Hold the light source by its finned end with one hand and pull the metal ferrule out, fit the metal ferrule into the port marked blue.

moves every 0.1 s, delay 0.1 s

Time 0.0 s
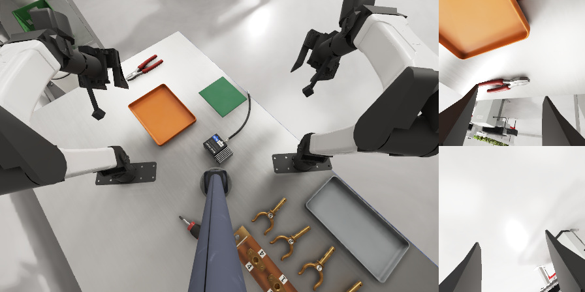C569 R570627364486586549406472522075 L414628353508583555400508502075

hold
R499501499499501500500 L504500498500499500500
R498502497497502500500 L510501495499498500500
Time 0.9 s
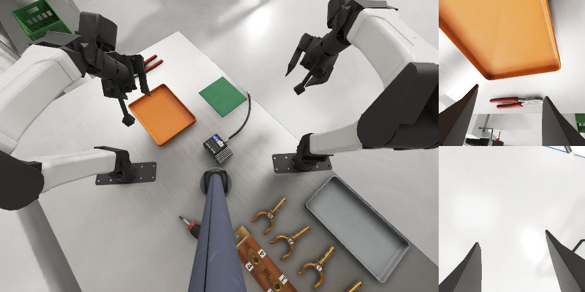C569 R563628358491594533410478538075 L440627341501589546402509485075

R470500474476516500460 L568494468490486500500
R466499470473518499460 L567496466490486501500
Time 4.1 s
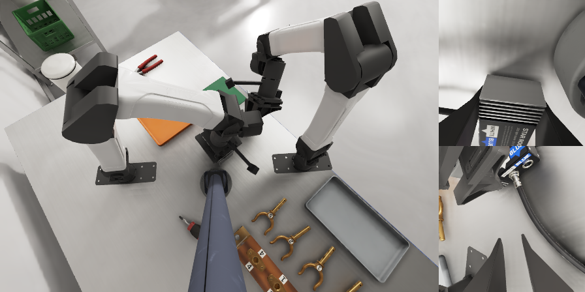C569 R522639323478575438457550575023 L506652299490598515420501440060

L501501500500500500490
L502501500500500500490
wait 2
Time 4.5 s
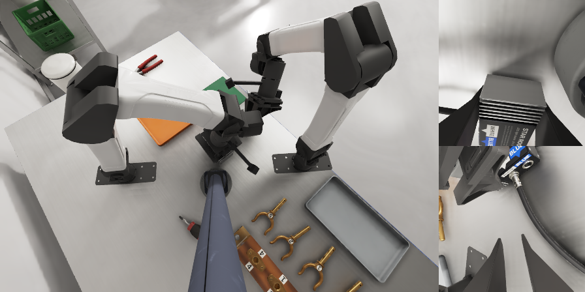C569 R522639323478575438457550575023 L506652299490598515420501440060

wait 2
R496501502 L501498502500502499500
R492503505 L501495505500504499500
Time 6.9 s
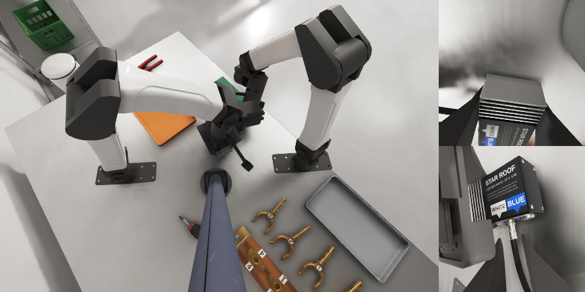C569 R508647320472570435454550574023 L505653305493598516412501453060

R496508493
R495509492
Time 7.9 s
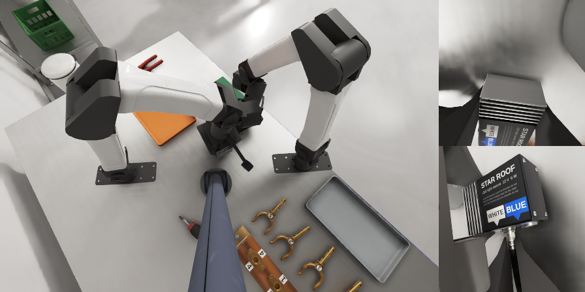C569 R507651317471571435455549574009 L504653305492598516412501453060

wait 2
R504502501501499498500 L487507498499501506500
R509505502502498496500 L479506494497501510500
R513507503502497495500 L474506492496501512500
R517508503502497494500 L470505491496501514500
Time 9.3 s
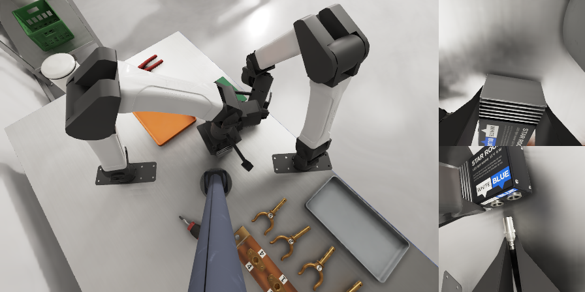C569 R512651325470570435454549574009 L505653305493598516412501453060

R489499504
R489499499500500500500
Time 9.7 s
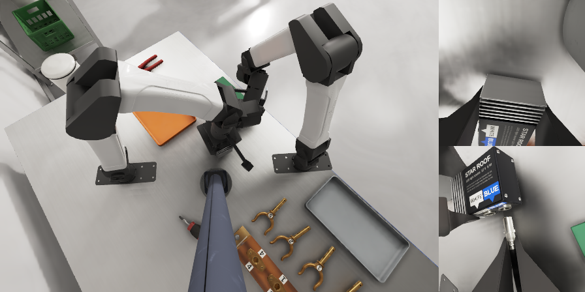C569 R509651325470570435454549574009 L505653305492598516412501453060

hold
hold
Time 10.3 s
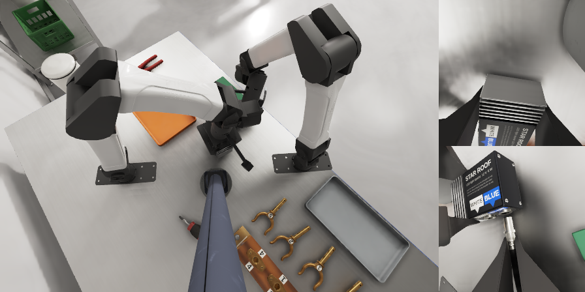C569 R508651325470570435454549574009 L505653305492598516412501453060

R497500498
R496499498
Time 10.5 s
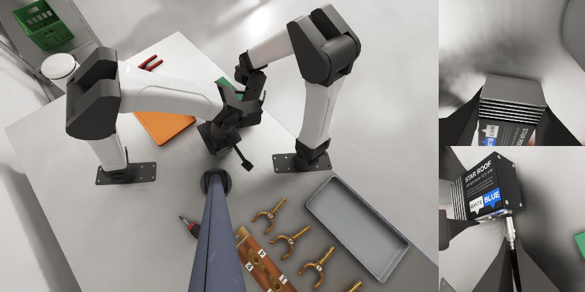C569 R508651324470570435455549574009 L505653305492598516412501453060

R494499498500501501500 L497507502
R493497497499502502500 L500507503502501501500
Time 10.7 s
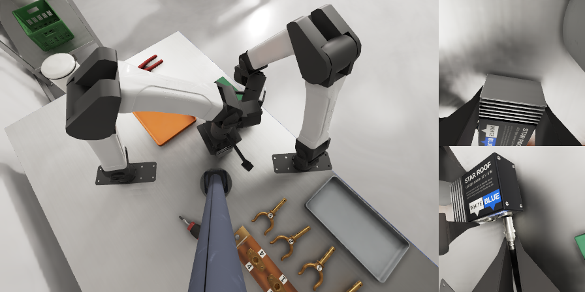C569 R508651324471571436455549574009 L505653305492598516412501453060

R490495497498502504500 L505506505503502499500
R487492497497503507500 L510506508504503496500
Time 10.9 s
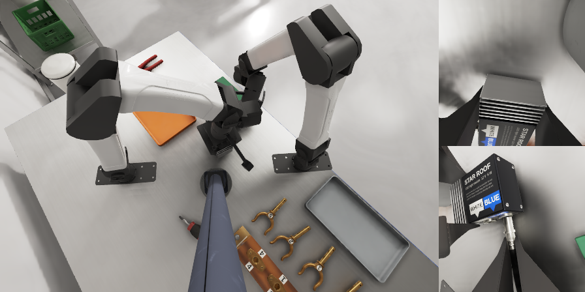C569 R507651323470571436455549575009 L505653305492598516412501453060

R484490498496504508500 L514505510505503494500
R486489499 L515505510
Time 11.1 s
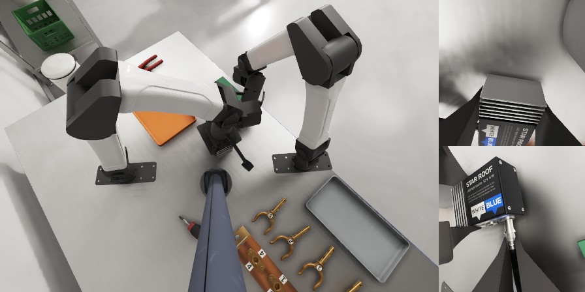C569 R506651323469570435455549575009 L505652305493598516412501453060

L515505509
hold
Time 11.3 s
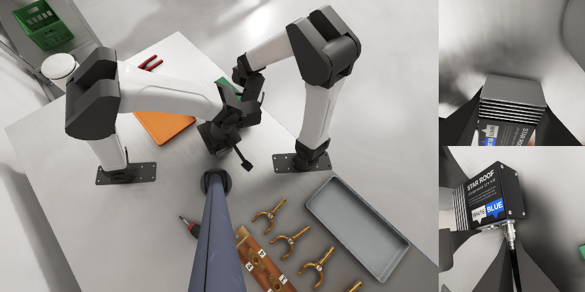C569 R506651323469570435455549575009 L505653305493598516411501454060

hold
R487489499496502508500 L521504512506502492500
R485488498 L528503515507503489500
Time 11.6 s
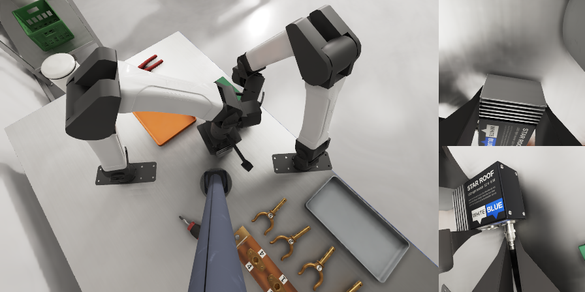C569 R506651323469570435455549574009 L505652305493598516411501454060

R482485498495502511500 L536501518509503485500
R479483498493504513500 L543500520510503482500
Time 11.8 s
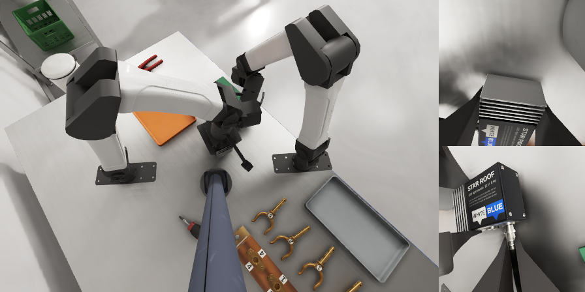C569 R505651322470570435454549574009 L505652305493598517411502454060

R477480499492507515500 L548498522511504480500
R476478499492511515500 L553497524512504478500
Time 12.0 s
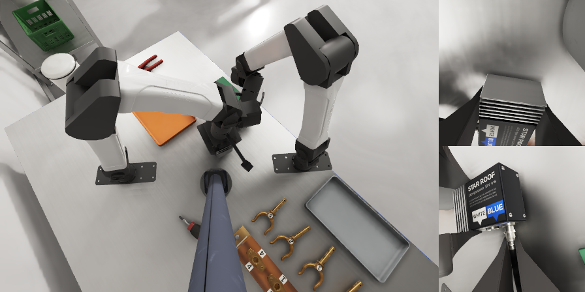C569 R505651322470569434453549574009 L505652305494598517411502454060

R474477498 L556496525513504477500
R474476497493509514500 L559495526514504476500
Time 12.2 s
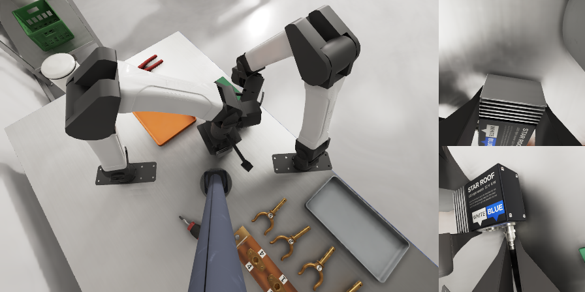C569 R505651322468569436456549575009 L506652305494598517411502454060

R472474497492506515500 L562494527514504474500
R471473498491505517500 L564493529515503473500
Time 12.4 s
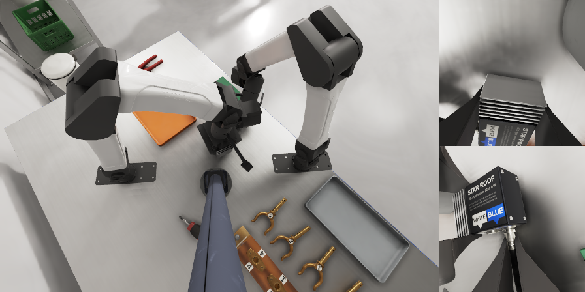C569 R504651322469570436456549575009 L506652306494598517411503455060

R471472499490506519500 L566492529515503472500
R470472500490508521500 L568492530
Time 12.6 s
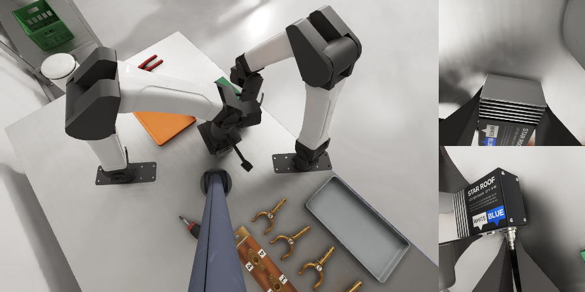C569 R504651322470570435455549575009 L506652306494598518411503455060

R471472500490509520500 L569492530515504472500
R472473499490508518500 L567492529
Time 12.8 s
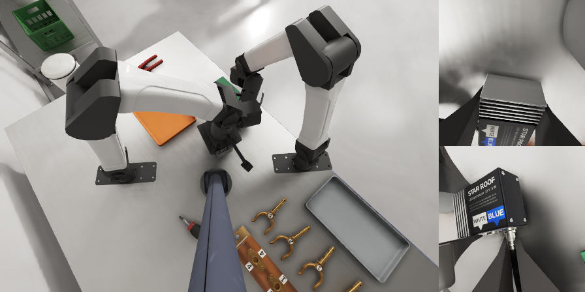C569 R504651322469570436455549575009 L506652306494598517411503455060

R475476499492506516500 L560494525514503475500
R479480499493505514500 L552497522512503479500
R483484499494505512500 L543500520510502483500
R487488499495504510500 L533502517508502486500
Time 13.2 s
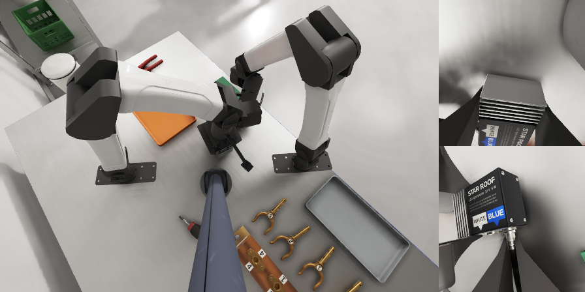C569 R504651322470570435455549575009 L506652305493598517411502455060

R490491499497502507500 L524503513506501490500
R493494499498501505500 L514505508504501494500
R497497499499500503500 L505506504502500499500
R500500499500499501500 L496506500500500503500
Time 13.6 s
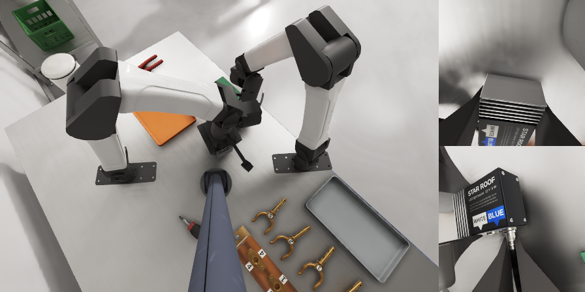C569 R505651322470570436455549575009 L505652305493598517411502454060

R503503499501498499500 L490507498499499505500
R506505499502498497500 L485507497499499507500
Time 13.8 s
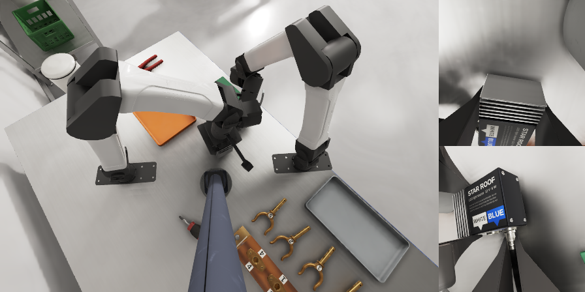C569 R505651322470571436455549575009 L505652305492598516411500454060

R506505500 L486507497499499507500
R505504500 L487506498499499506500
R499500499500499500500 L495506501500500503500
R494496499499500503500 L502506503502500500500
R493496499499500504500 L503506503
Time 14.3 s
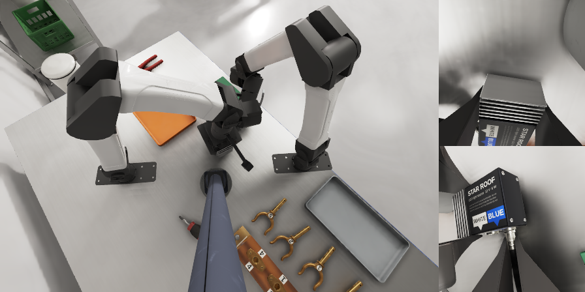C569 R505651322470571436455549575009 L505652305493598516411501454060

L502506504502500500500
hold
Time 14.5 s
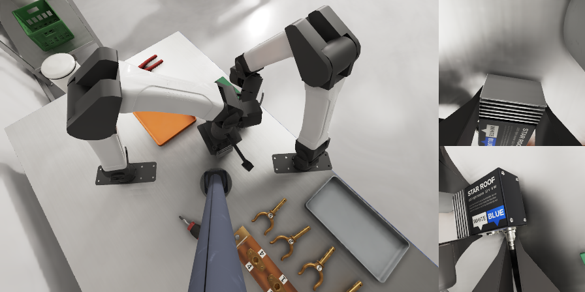C569 R504651322470571436454549574009 L505652305492598516411501454060

R494496499
R494496499499501503514 L502506503
L502503502501501499500
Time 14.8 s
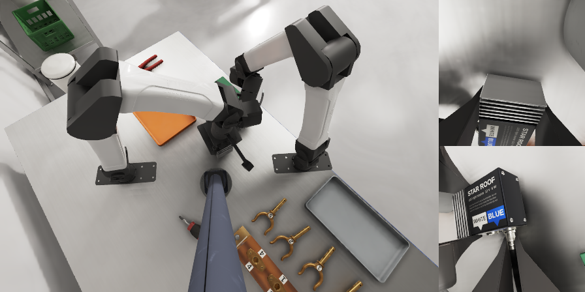C569 R504651322470571436454549574018 L505652305492598516411501454060

L501500502501501499515
L501500501
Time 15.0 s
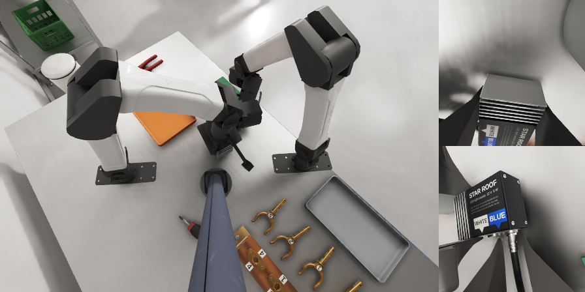C569 R504650322469570435454548574023 L505652305493598516411501454073

hold
hold
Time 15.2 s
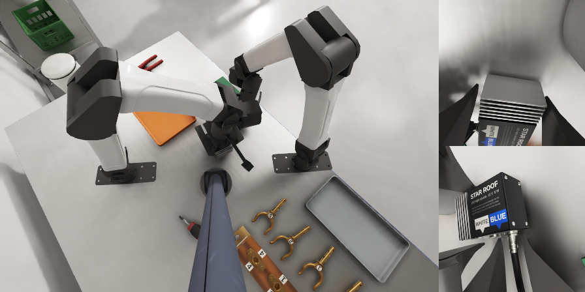C569 R504650321469570435454548574023 L505652305493598516411501454075

R498498501 L501499502
R502495505 L501494501
R506489510 L500486501
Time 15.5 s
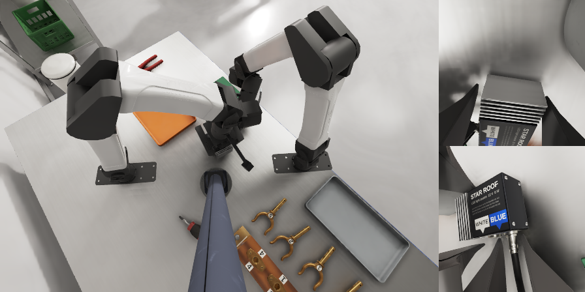C569 R504650322469570435454548574023 L505652305493598516411501454075

R511478519500501501500 L499471502
R515468527502502501500 L496459502
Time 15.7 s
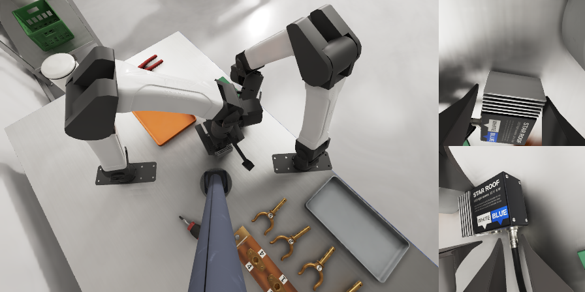C569 R506647325468569435454548575023 L505647305493598516411502454075

R520461529505503502500 L491454504
R523459525507505503540 L487456506
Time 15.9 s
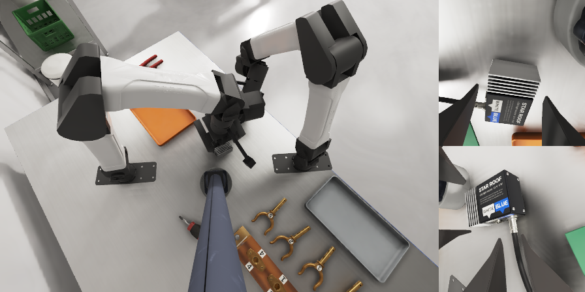C569 R509640331466570438455546577023 L504639305494598516411502454075

R521467518506505502540 L487465505
R515478512505504501537 L489476504
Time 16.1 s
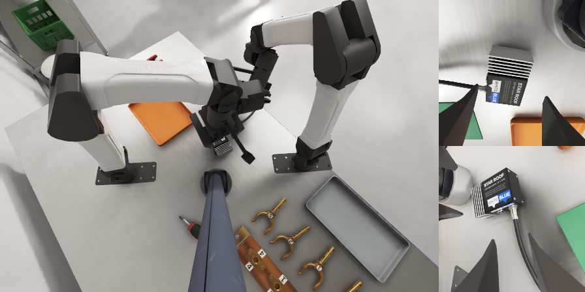C569 R513633335462572442457542580060 L502632306494598516411502454075

R508489506 L493487502
hold
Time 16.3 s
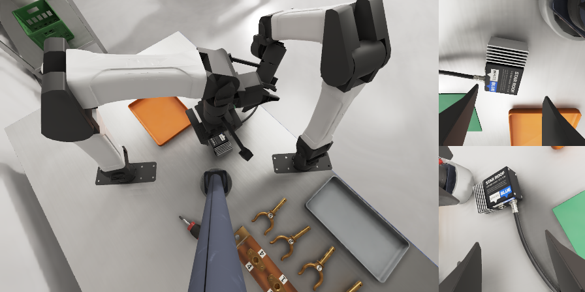C569 R514630336461573445459540582075 L501629306494598516411502454075

hold
R501499500
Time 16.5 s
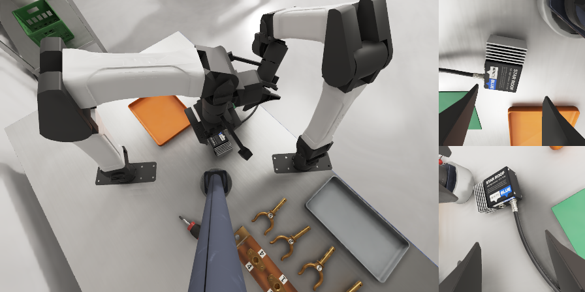C569 R515630336461573445459540582075 L500629306494598516411502454075

hold
hold
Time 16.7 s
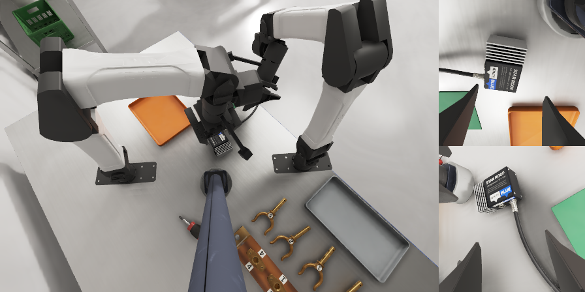C569 R515630336461573445459540582075 L500629306494598516411502454075

hold
hold
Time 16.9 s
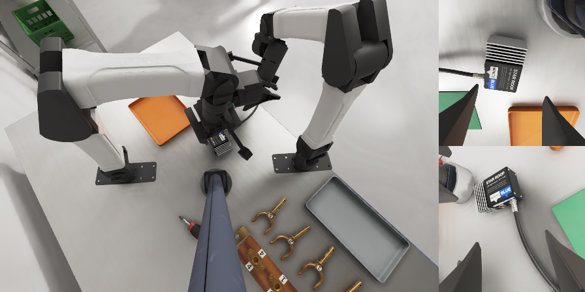C569 R515630336461573445459540582075 L500629306494598516411502454075

hold
hold
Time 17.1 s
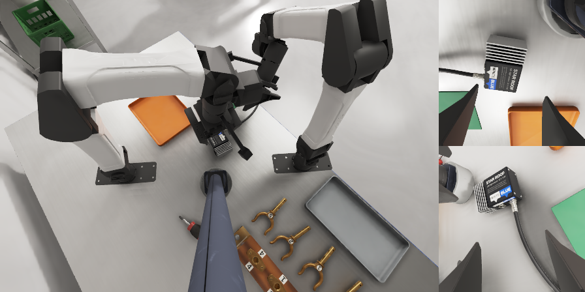C569 R515630336461573445459540582075 L500629306494598516411502454075

done
